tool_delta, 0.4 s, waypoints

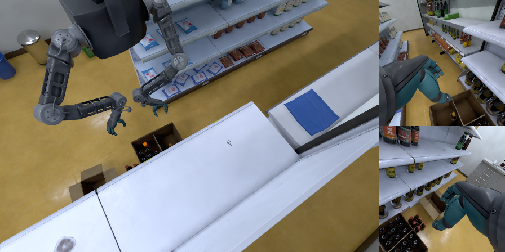R -405 1174 486, 12 99 -10, -62 -1 -79, 62, tips 15 9 124, 21 85 126, 4 85 125, -12 86 122. L -152 1252 650, 20 90 -40, -89 0 -45, 57, tips 15 -11 124, 21 -83 126, 4 -83 125, -12 -84 122. Base. Camera 2114, 4 91 40, 100 -4 0

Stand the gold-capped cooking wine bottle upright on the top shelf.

R484499600500500500499t500500500i500500500m500500500r500500500 L455500591500500500501t500500500i500500500m500500500r500500500 B500500500
